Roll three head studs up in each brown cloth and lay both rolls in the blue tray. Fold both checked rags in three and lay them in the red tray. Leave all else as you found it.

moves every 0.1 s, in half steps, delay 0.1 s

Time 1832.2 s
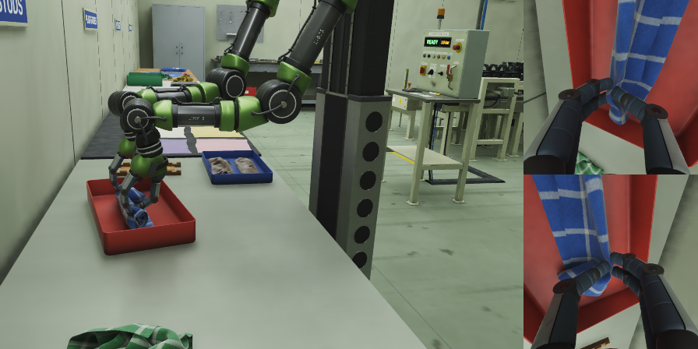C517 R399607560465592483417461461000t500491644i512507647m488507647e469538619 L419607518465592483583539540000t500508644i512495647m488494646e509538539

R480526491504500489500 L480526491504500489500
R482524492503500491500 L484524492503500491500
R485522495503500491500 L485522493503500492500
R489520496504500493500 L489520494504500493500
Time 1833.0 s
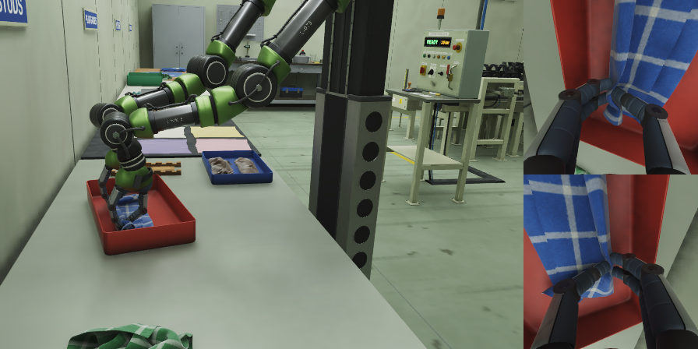C517 R393616558473596487414471459000t500491644i512507647m488507647e455526609 L414616515474596488586529541000t500508644i512495647m488494646e492528534

hold
hold
hold
hold
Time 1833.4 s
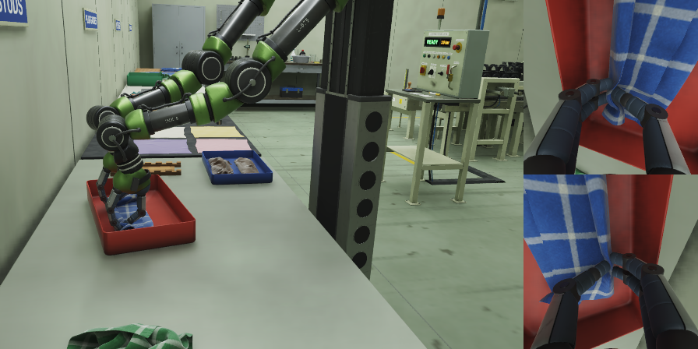C517 R393617557475596488413472459000t500491644i512507647m488507647e454524608 L413617515475596488587527541000t500508644i512495647m488494646e491526534

hold
hold
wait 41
R504500501501500498500 L502500501
R502500501t500515493i500488494m500487493 L500502500503500499500t500487494i500512494m500510495
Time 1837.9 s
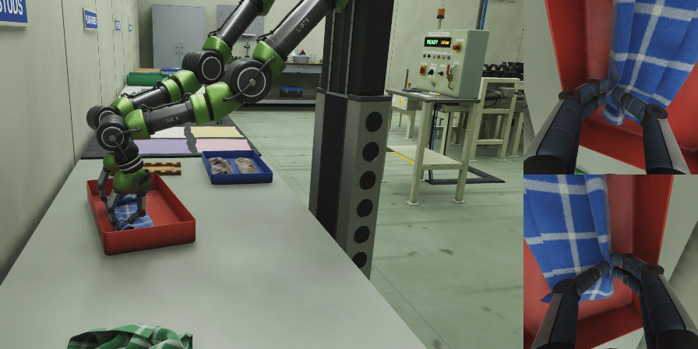C517 R393617557475596488413472459000t500491644i512507647m488507647e454524608 L413617515475596488587527541000t500508644i512495647m488494646e491526534

R502502501503500497500t500502498i500500498m500500497 L500502500503502497500t500500499i500499498m500499499
R499502502504500495500t500492501i500510500m500510499 L501502498504502495500t500510502i500489500m500490501
Rt500489502i500511500m500511500 L501500498t500512502i500488500m500488501
Rt500489502i500510500m500510501 L501500498501500496500t500511502i500488501m500489501
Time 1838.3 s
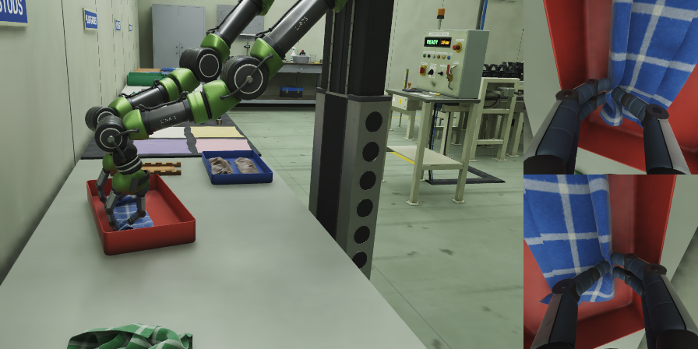C517 R393617557476597489413474459003t500490644i512510646m488509646e451521606 L413617515477597489587526541001t500510644i512492646m488491646e488524533

R503498503501500498500t500495501i500505500m500505501 L502496501t500505501i500495500m500495500
Rt500499500i500501500m500501500 Lm500499500
R504494501
hold
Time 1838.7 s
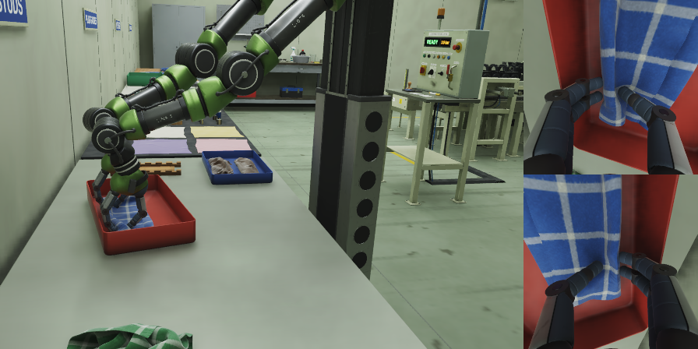C517 R393618557478597490412476458021t500480646i512518646m488518647e449519605 L413617515478597490588524541021t500520646i512482646m488482647e486522532

R504494501 L504494501499500502500
R503492503499500502500 L502492501
R501488503499500504500 L502488501499500504500
R501482503 L502484501499500504500
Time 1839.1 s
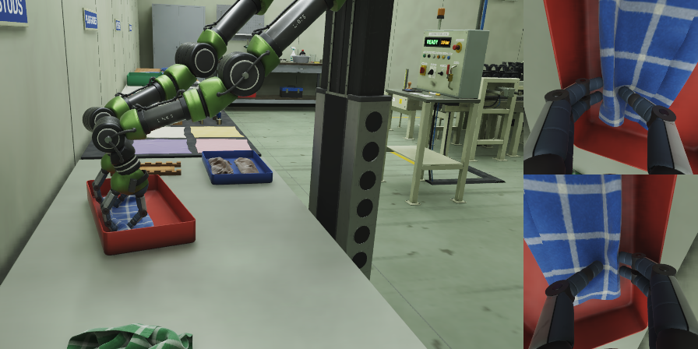C517 R393617557478597490412476458020t500480646i512518647m488518647e449519605 L413617515478597490588524541021t500520646i512482646m488482647e487522533

R500478500498500506500 L500478500498500506500
R500476500 L498476499498500506500
R500474500498500506500 L498476499496500505500
R500474500496500505500 L498474499496500505500
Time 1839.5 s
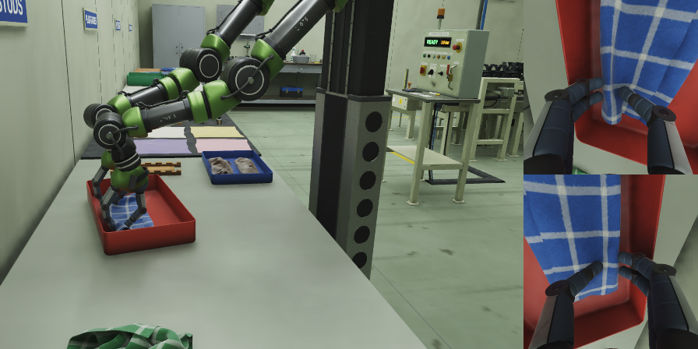C517 R392614557475596489413473459020t500480646i512518647m488518647e453524608 L412614515475596489587527541021t500520646i512482646m488482647e490526534

R500474500496500507500 L500474500496500505500
R500476500496500507500 L500474500497500508500
R500474500497500508500 L500474500497500508500
R502474501497500508500 L502474501497500509500
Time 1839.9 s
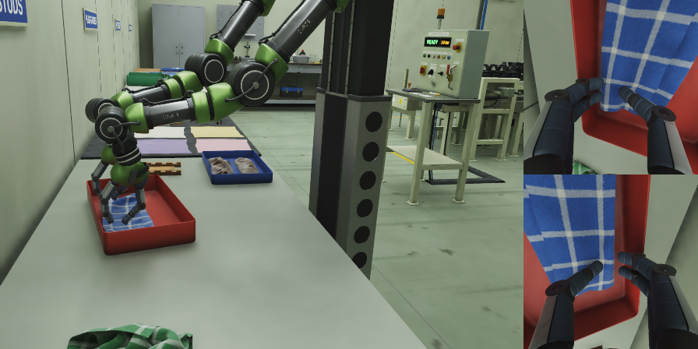C517 R392610557472595487414469459020t500480646i512518647m488518647e457527610 L412610514472595487586531541021t500520646i512482646m488482647e494529535

R502470501497500509500 L502472501495500509500
R503470503494500511500 L502470501494500511500
R505468504494500513500 L506468502494500511500
R511466506493500515500 L511466506494500513500
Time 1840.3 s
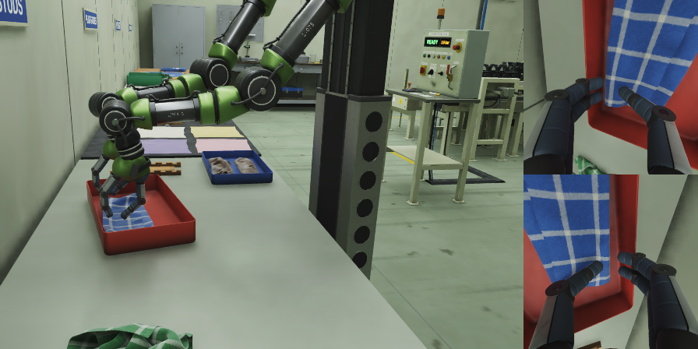C517 R392606557468593485416464460020t500480646i512518647m488518647e461531613 L412606514468593485585536540021t500520646i512482646m488482647e499532536

R516464508493500515500 L516464508493500515500
R522462511493500515500 L522462511492500516500
R527460513493500515500 L527460513492500516500
R529460514493500515500 L529460514492500516500
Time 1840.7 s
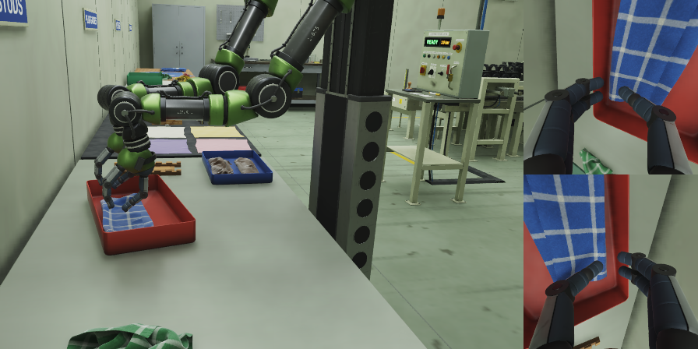C517 R394601558461590482419457461020t500480646i512518647m488518647e468537618 L414601515461590482581543538021t500520646i512482646m488482647e507538539

R529464514493500515500 L530464512494500513500
R523470512494500511500 L524470510494500511500
R516480508 L516480508
R509488505499500504500
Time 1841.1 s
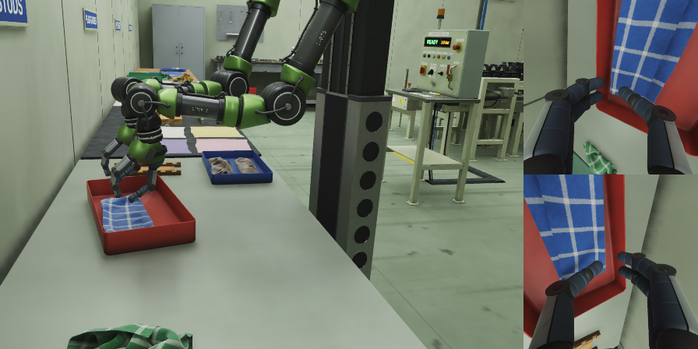C517 R397595560455586478422450463020t500480646i512518647m488518647e474540623 L418595517454586479578550537021t500520646i512482646m488482647e514541541

hold
hold
hold
hold
